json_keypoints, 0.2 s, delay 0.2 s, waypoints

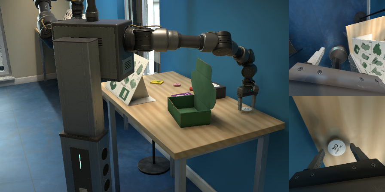R 432 -719 29, -1 0 -100, -71 70 1, 81. L 539 395 358, -1 0 -100, 34 -94 0, 77. Base. Camera -1381 -836 739, 87 35 -34, 36 -93 -3
{"right": {"points": [433.0, -718.7, 148.7, 468.4, -754.0, 28.4, 395.9, -683.1, 29.0]}, "left": {"points": [539.4, 394.6, 478.3, 555.2, 349.2, 358.1, 522.5, 440.3, 358.4]}, "base": [0.0, 0.0, 0.000]}

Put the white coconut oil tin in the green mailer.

{"right": {"points": [432.6, -718.0, 133.5, 468.5, -753.7, 13.5, 396.0, -682.8, 13.6]}, "left": {"points": [539.0, 394.6, 478.2, 555.1, 349.1, 358.1, 522.3, 440.2, 358.2]}, "base": [0.2, 0.0, 0.000]}
